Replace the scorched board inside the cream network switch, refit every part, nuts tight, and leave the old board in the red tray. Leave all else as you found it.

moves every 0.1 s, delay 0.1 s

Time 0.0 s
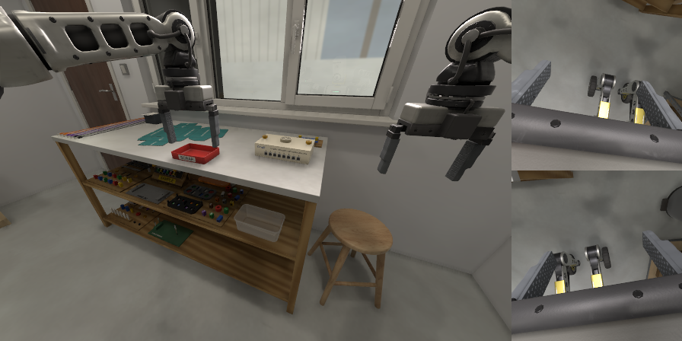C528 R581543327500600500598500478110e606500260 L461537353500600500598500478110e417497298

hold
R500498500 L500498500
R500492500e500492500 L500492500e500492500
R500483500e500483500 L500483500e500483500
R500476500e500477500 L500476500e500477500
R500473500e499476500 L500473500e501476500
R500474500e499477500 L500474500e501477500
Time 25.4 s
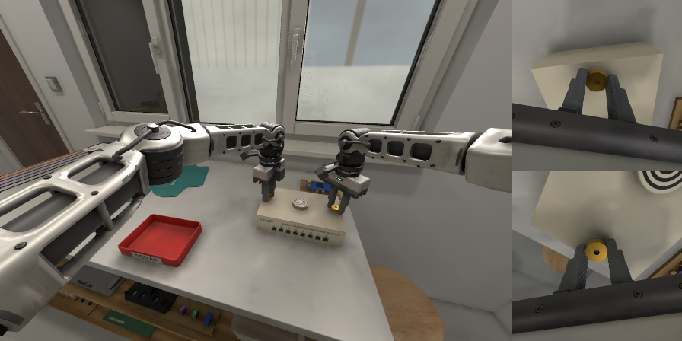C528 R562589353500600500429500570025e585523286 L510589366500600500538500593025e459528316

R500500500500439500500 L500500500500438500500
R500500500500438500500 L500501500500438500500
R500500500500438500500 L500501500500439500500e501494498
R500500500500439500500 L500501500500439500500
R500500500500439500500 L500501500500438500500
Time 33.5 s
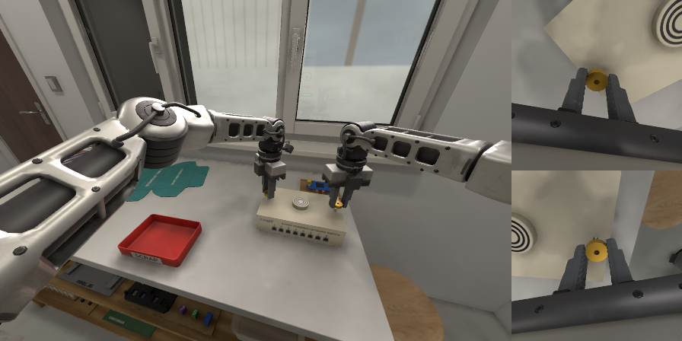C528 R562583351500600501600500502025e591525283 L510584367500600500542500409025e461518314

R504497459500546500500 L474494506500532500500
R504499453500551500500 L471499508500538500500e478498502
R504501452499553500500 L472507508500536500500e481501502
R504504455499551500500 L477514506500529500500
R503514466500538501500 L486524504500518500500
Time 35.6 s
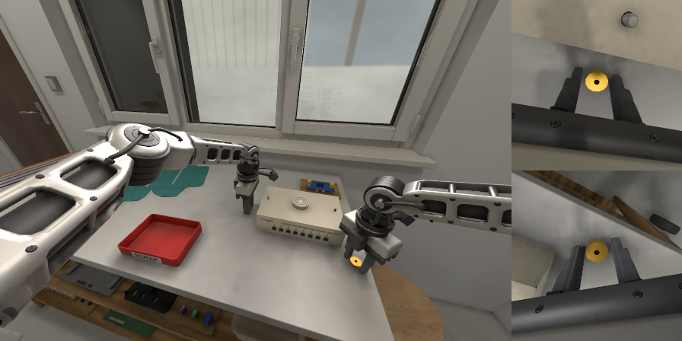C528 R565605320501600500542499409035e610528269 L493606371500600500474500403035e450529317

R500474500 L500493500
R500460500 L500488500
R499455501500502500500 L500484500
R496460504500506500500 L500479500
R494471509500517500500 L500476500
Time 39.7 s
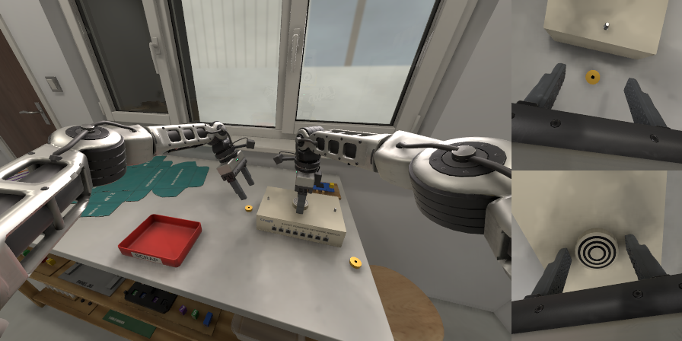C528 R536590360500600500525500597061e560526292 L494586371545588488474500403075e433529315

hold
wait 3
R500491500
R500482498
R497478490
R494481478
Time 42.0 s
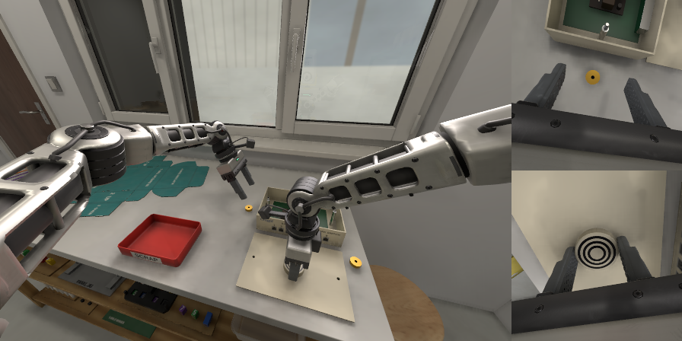C528 R525605317500600501525499597051e574508285 L494586371545588488474500403075e433528315

hold
R500499500500500500511 L502500499
L504500498
R500493500 L508500497
R500485500 L512500497
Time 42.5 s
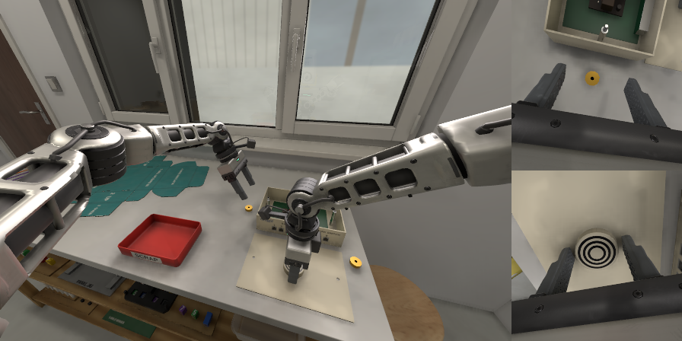C528 R525605317500600501525500597062e574507284 L495586370545588488474500403075e433528316

R500472500 L517500495
R500463501 L521500494
R501465508501500501500 L524500493
R502473518501500504500 L524500494
R503486529501500507500 L524500494
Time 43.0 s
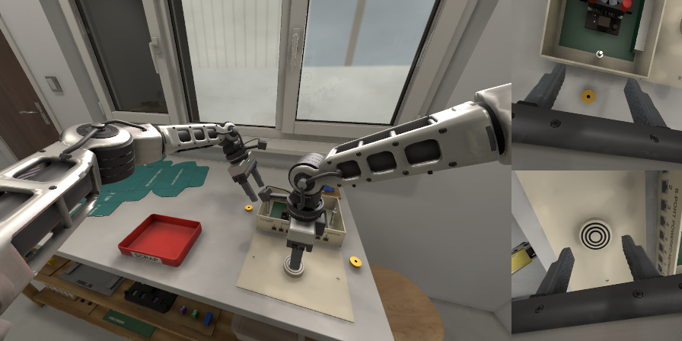C528 R525590319498600502525499597062e578501280 L505586368545588488474500403075e439528317

R504495539502500509462 L523500494
R506500546503500510500 L521500494
R506501548503500511500 L518500495
R506501548503501511500 L513500497
R505501546503501511500 L509501498
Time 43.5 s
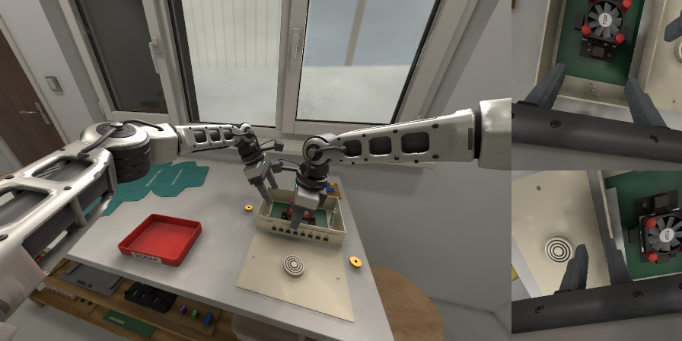C528 R527587341481598505525500597024e580514285 L516586365545588488474500403075e445528317

R504500536503500508500 L505502498
R502500524502500505500 L502502499
R501500511 L501501499
R500501503501500501500 L500501500
hold
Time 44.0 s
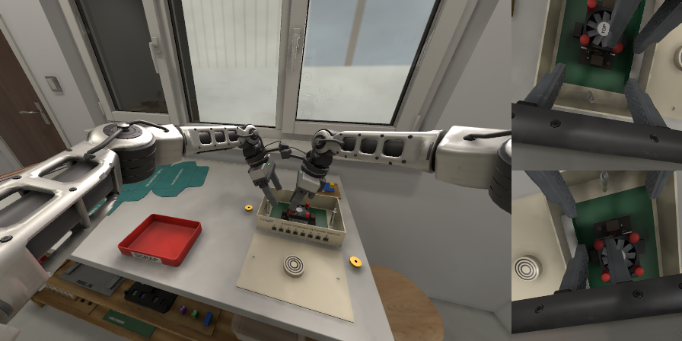C528 R528588355470595507526500597024e578522288 L518586364545588488474500403075e446528317

hold
R500499500 L504508499
L509517497
L514527496
R500501500 L516532496
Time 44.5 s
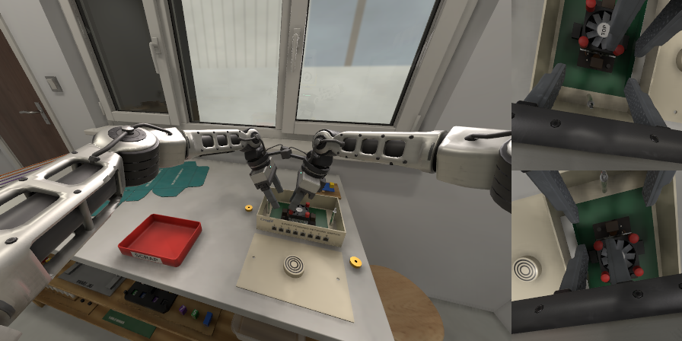C528 R528587355470595508526500597024e578521288 L521591364545588488474500403075e449532317

R500506500 L515529496
R500512500 L511522497
R500515500 L507516498
R500514500 L505513498
R500510500 L503510500
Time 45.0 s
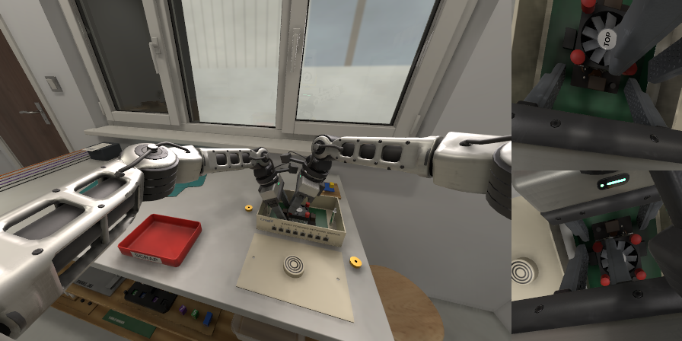C528 R528592355470595508525500597024e578524289 L527604362545588488474500403075e454538317

R500505500 L501510500
L501511500
hold
R501501501500500500476
hold
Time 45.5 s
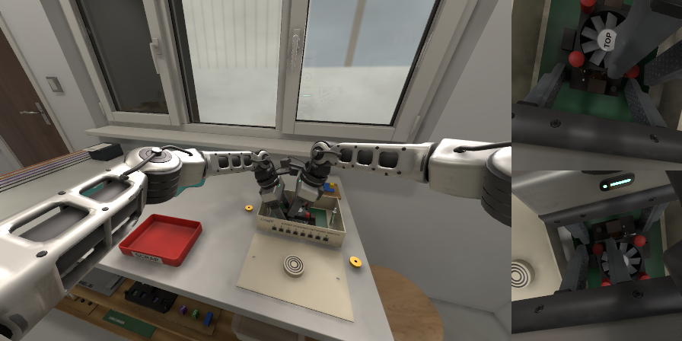C528 R528594355470595508525500597024e578525289 L527604363546588488474500403076e455539318

hold
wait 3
R500496500
R500492500
R500488500
R500484500
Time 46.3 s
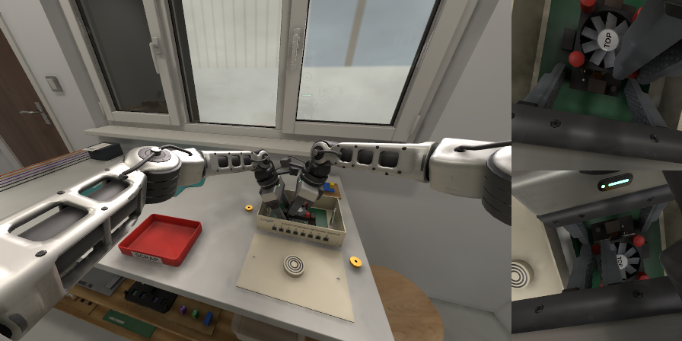C528 R529594355471595508526499597012e578524289 L527604362546588488474500403076e455538317

R501488500
hold
hold
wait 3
R500502502
R500503503
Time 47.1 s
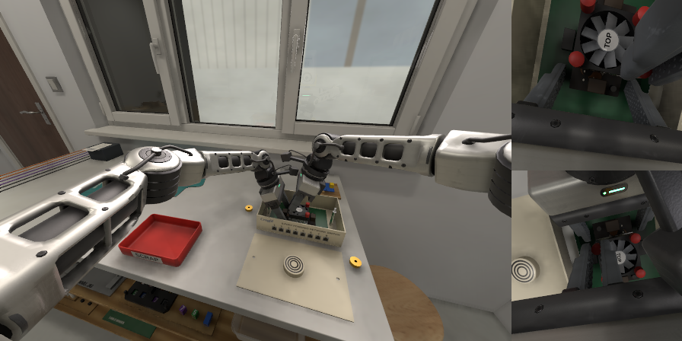C528 R529589355470595509526499597012e578523289 L527604363546588488474500403076e455539318

hold
hold
hold
R501494499
R501489494
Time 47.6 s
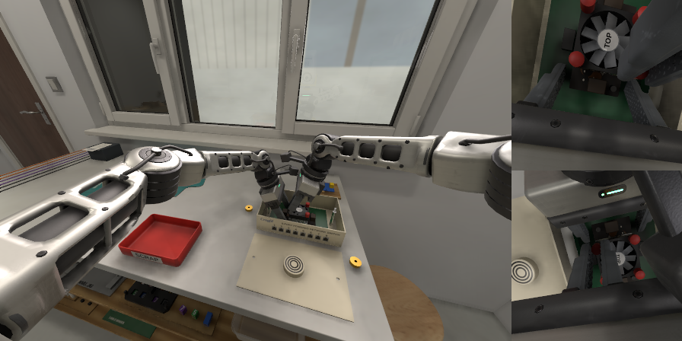C528 R528589355470595509525499597012e578522289 L527604363546588488474500403076e455539318

R500490483
R500496472
R500499462
R501502458500500500500
R500510464
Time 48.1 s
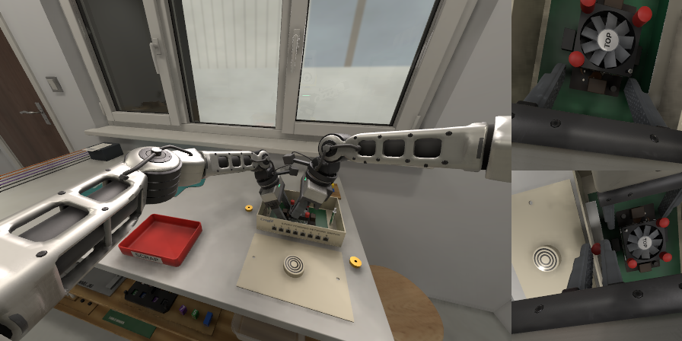C528 R529586340470595510526498597012e589513282 L527604363546588488474500403076e455539318

R500519475
R500530487
R501537496
R500536500
R500528502
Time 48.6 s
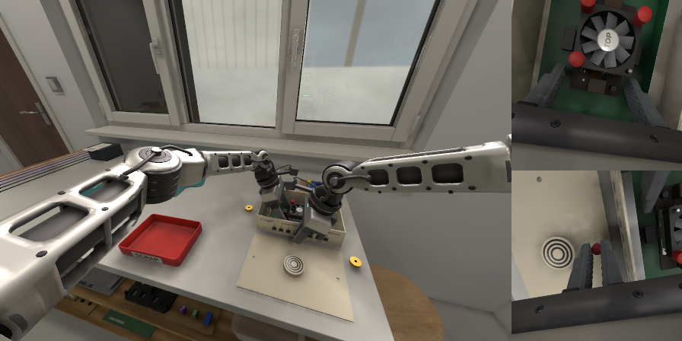C528 R529601332470595509526499597012e591517282 L527604363546588488474500403076e455539318

R500516502
R500507501
hold
hold
R501502501500500500511
hold
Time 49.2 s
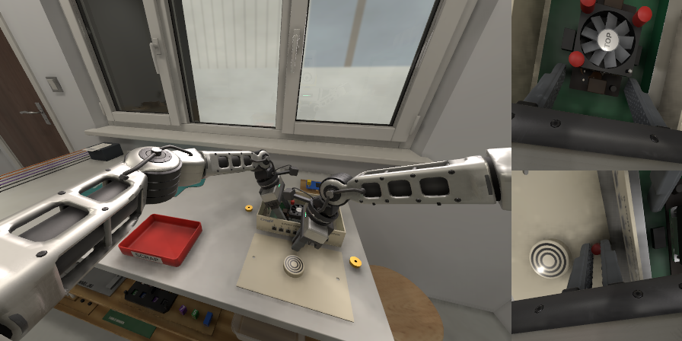C528 R528605332470595509526499597013e591519283 L527604363546588488474500403076e455539318

hold
hold
R500496501
R500487501
R500475501
R501464502
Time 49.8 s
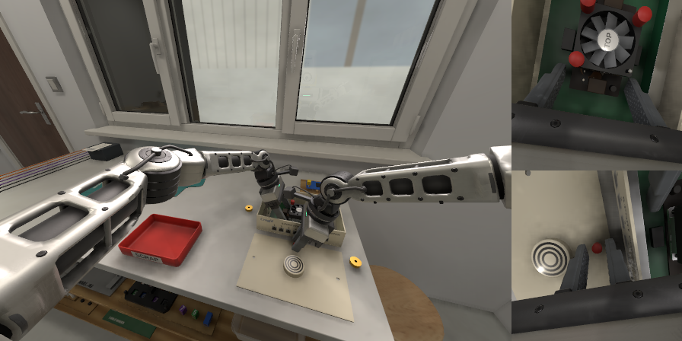C528 R528601332470595510526498597023e591516282 L527604363546588488474500403076e455539318

R501464510
R503473522
R504486535499500500500
R505496546
R505500550
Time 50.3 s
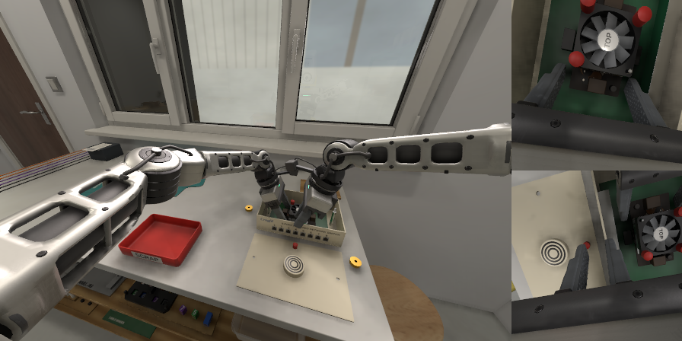C528 R530587343471595509526499597023e586516284 L527604363546588488474500403076e455539318

R505501547
R505502543500500500500
R503506537
R503511530
R502516519
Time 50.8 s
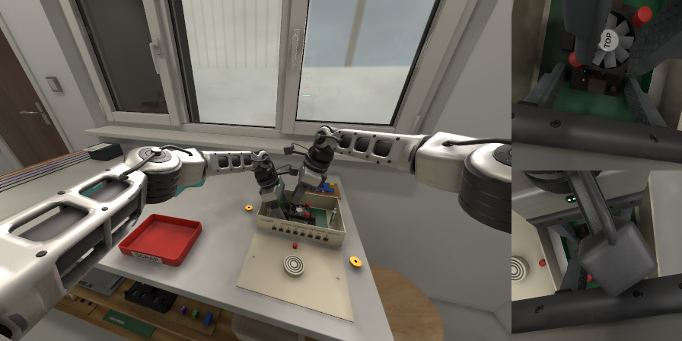C528 R531588365470595508525500597023e566530292 L527604363546588488474500403076e455539318

R502520509
R502516503
R501509502
hold
hold
